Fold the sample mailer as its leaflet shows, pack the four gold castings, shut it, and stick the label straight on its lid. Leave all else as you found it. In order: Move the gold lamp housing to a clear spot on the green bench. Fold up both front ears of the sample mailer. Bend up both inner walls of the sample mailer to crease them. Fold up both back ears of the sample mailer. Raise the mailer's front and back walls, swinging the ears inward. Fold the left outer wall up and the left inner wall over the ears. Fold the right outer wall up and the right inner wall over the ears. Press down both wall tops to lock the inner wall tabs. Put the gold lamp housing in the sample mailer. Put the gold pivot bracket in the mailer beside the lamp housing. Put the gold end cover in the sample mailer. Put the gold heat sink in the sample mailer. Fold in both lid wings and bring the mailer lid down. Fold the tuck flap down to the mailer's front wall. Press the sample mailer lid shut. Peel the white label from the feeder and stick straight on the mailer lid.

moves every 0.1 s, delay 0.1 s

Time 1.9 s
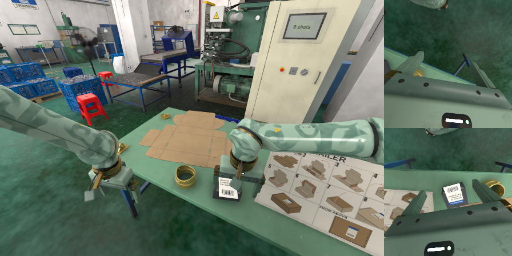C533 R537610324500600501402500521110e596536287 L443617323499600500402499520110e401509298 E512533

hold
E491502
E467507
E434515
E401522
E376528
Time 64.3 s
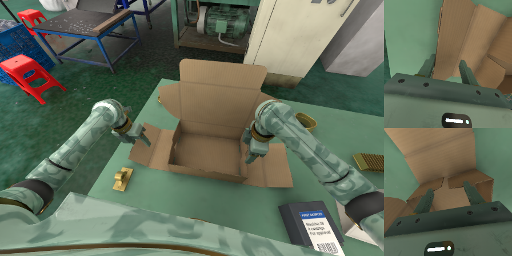C554 R557632316500600501478501402072e602594261 L448645330525597496595475483056e401601269 E511554

L523480497500500504500e506497516
L529487496501500509486e512498522
L532496496502500516500e520499527
L528503496503500520487e525500528
L508505500503500516500e514498518
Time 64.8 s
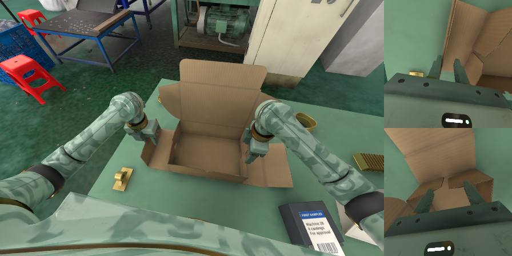C554 R557632316500600501478501402072e602594261 L461639328507600499598492483017e406600278 E511554

L487505503502500511484e499497505
L485503503
L497501501500500501500
hold
L500499501
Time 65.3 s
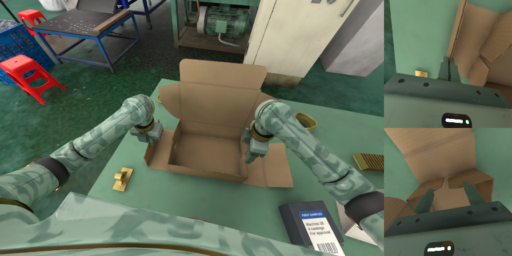C554 R557632316500600501478501402072e602594261 L459640328493600502598507483002e408599283 E511554

L501489500
L504477500
L509469499500501499500e491476524
L514467499500501497500e493474526
L520468497499501495500e499480521
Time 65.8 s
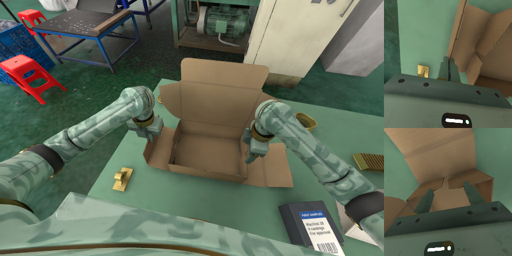C554 R558632316500600501478501403072e602594261 L461629328493600501598507483002e405592289 E511554

L525471496499501493500
L531476495
L533482495
L523490496
L507496499500501497516
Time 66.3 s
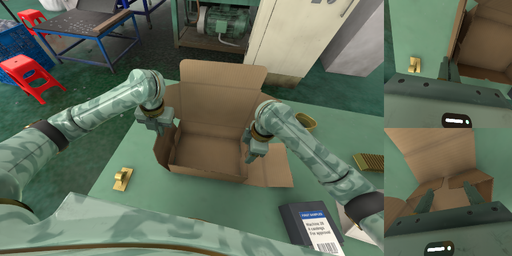C554 R557632316500600501478501402072e602594261 L474617326498600500599502484002e409583302 E511554

L484495503500501495500
L463492507500500493500
L453494509499500491496
L455498509498501490500
L472500506
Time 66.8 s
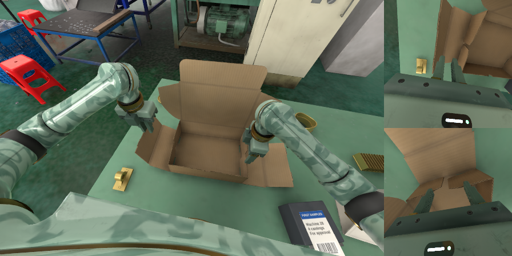C554 R557632316500600501478501402072e602594261 L459614328510599499598490483014e399582294 E511554

L491500503500500498500
hold
hold
hold
hold
hold
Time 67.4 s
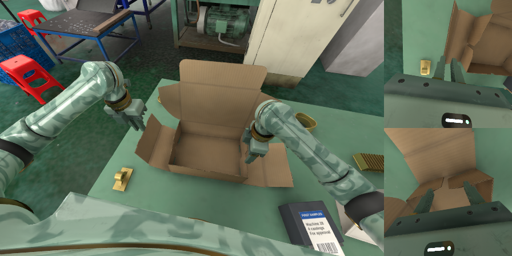C554 R557632316500600501478501402072e602594261 L454614329514599498598486483014e393582288 E511554

hold
L501501501
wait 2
L501500501
hold
L499502501499500499500
L491510502498500493500
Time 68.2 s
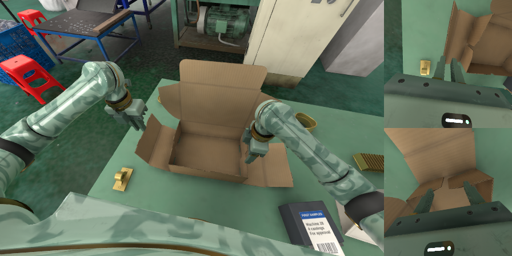C554 R557632316500600501478501402072e602594261 L455614329514599498598486483014e393582288 E511554

L482519503497499487497
L476523504497499485500
L478524504498500485500e499520467
L493529501499500487500e510525473
L510534499498499488500e519528480
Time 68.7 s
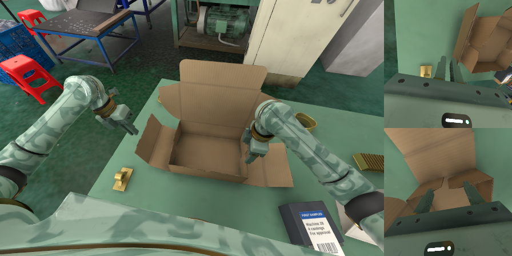C554 R557632316500600501478501402072e602594261 L445625331538592494591462485011e391590274 E511554

L518535498498499489500e524528484
L520532498499500490503e525524487
L526518496499500494500e521517493
L533502495500500498516
L539489494
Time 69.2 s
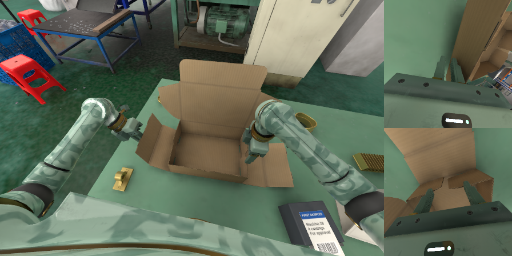C554 R558632316500600501478501402072e602594261 L457639329553584491583446487028e402602267 E511554

L542483494500500500514
L539487494e515505511
L535493495500500501506e518507509
L535496495501500504500e519506511
L535497495501500508521e520502517
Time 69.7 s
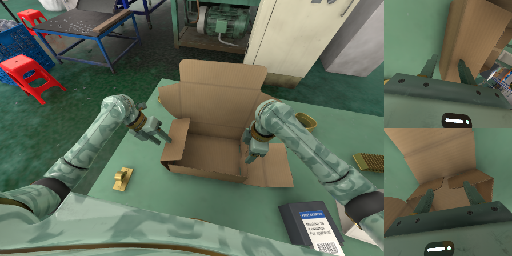C554 R557632316500600501478501402072e602594261 L476633326551585492584448486050e409605271 E511554

L529501495502500516500e521498524
L521506497503500522500e522495528
L514510499504500523500e522494527
L510512500504500521487e522495522
L505516500503500518500
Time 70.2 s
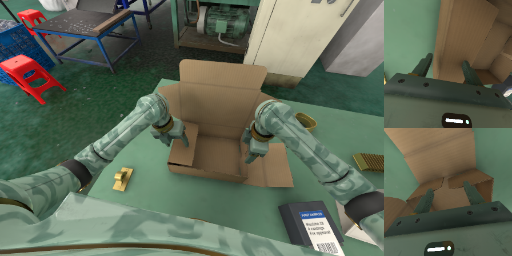C554 R557632316500600501478501402072e602594261 L488635324521598497596479484071e420604284 E511554

L501520501502500515490
L498525501501500510500
L498529500500500505494
L498527500500500503495
L499522500500500501496
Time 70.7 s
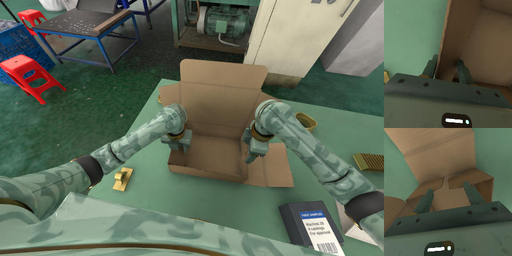C554 R557632316500600501478501402072e602594261 L488647324500600500599500484046e428604286 E511554

L498514501
L497507501500500499460
L492503502500500500460
L491500501500500499490
L493499501500500499495
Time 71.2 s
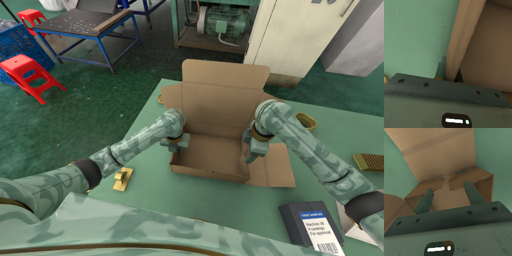C554 R558632316500600501478501402073e602594261 L485652324499600500599501484009e427605284 E511554

L494499501500500499495
L495498502e498501497
hold
hold
hold
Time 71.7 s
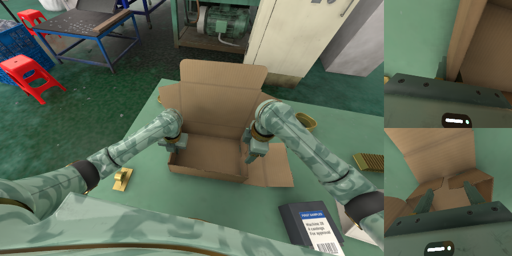C554 R557632316500600501478500402073e602594261 L483652324499600500599501484009e425606283 E511554

hold
hold
R498507499 L499502500500500499507
R496505499500498500500 L499505501
R498496499501487501500 L499508501
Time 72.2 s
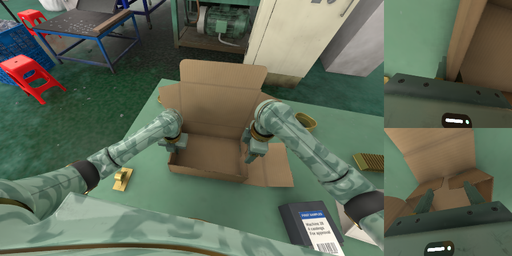C554 R557632316500600501478501402073e601594262 L483652324499600500599501484009e425606283 E511554

R502486499503476502500e506499496 L499510500
R511483499505470503500e510500489 L499508500
R520489496505469503500e513502482 L499507499499500499500
R531496494504469503500e516504474
R538500493504469503500
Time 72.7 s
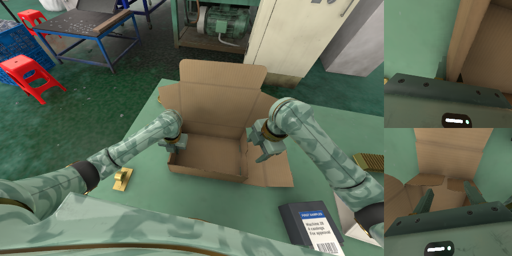C554 R563626314494600506525508403073e605594257 L483653325499600501599501484009e425606283 E511554

R543503491505469504500
R546505490505469503500e514502465
R545506490505469503500e510502469
R542508491505469503497e507502474
R535512493505469503500e502503481
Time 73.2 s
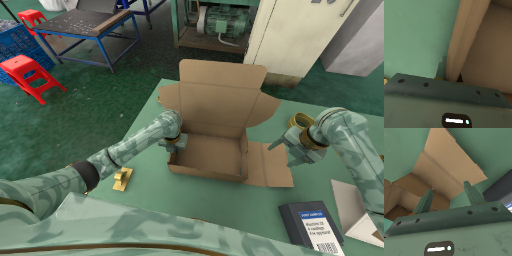C554 R586628309483598508573518434071e613596240 L483653325499600501599501484009e425606283 E511554

R528516494505469502500e496506487
R518523496505469502500
R509527498504472502500
R504518499503482501500
R501506500
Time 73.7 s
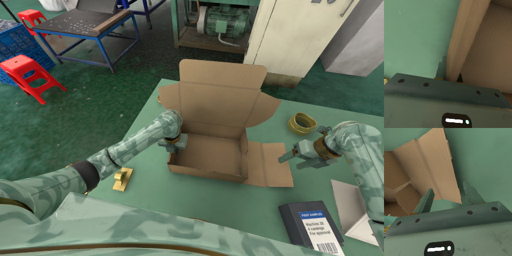C554 R597639306474597504595526482070e610599233 L483653325499600501599501484009e425606283 E511554

hold
hold
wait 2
R499499500
hold
hold
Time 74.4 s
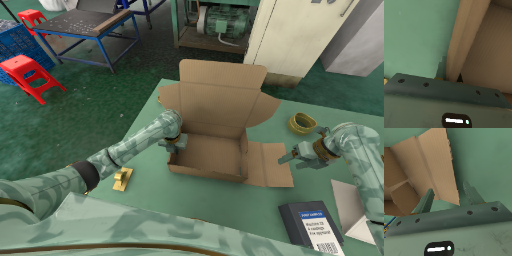C554 R597639306475597504595526485070e610600233 L483653325499600501599501484009e425606283 E511554

hold
R495510501
R491520501
R489525501e481514500
R489521502500500500496
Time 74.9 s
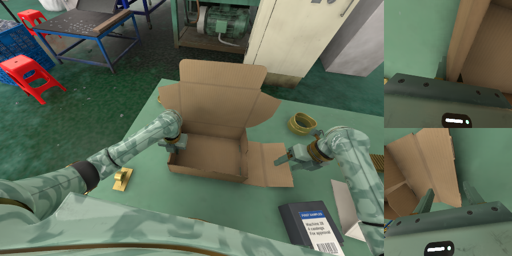C554 R595645306474597504595526485070e607602233 L483653325499600501599501484009e425606283 E511554

R489503502
R488484502500500500486
R486475503
R482476504500500499486
R477480505499500495500e502496512
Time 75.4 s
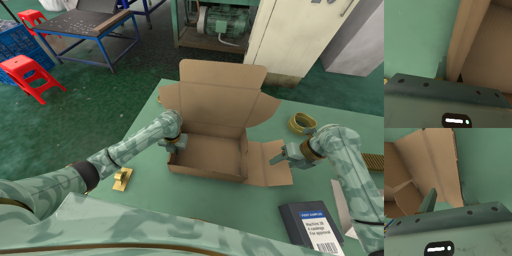C554 R588641307475597504596525485044e605603234 L483653325499600501599501484009e425606283 E511554

R472486505498500491485e497498518
R469495505497500485500e493499525
R472503505496500481488e490499528
R492505502497500484500e495497517
R514504499499500489483e503496503
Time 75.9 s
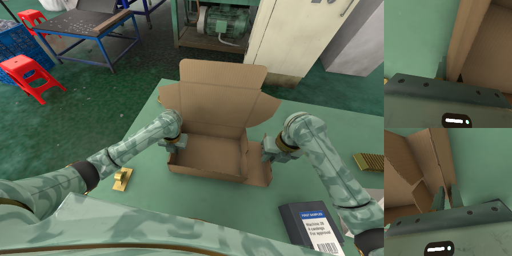C554 R575638309499600500599501484017e604602244 L483653325499600501599501484009e425606283 E511554

R515503498499500494500
hold
R500503500
R500501500500500501500
R498490501e512489506
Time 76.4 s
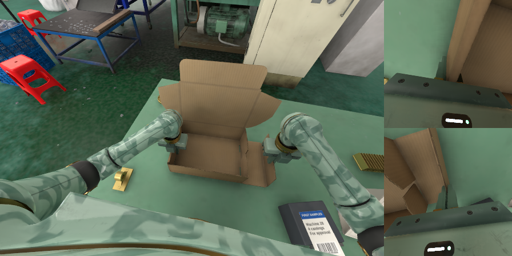C554 R580638309508600499598492484002e605600246 L483653325499600501599501484009e425606283 E511554

R495477501e521478514
R490469502500500502500e523471519
R486467503500500503500e518472519
R480468504501500506500
R475471504502500508500 L500506499
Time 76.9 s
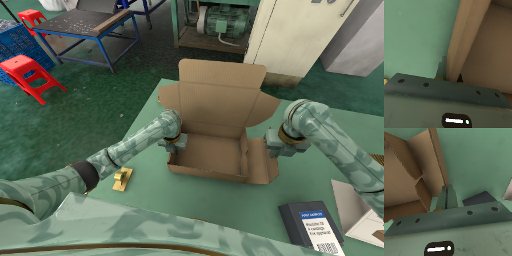C554 R576625309506600498598493484002e614589253 L483653325500600501599501484009e424606283 E511554

R469476505
R466482506
R475490504
R491497502501499504516
R516497498502500506500
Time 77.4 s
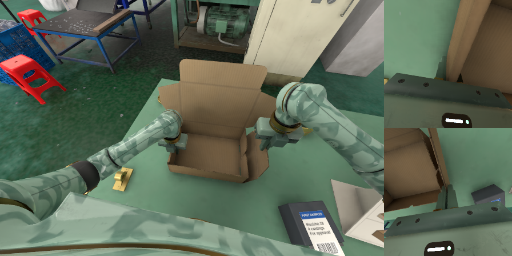C554 R564615311502600499599498484002e613581264 L483653325499600501599501484009e425606283 E511554

R536493495502500508510
R546494493502500510500
R544497493502500510500
R528500496501500506500
R510500500
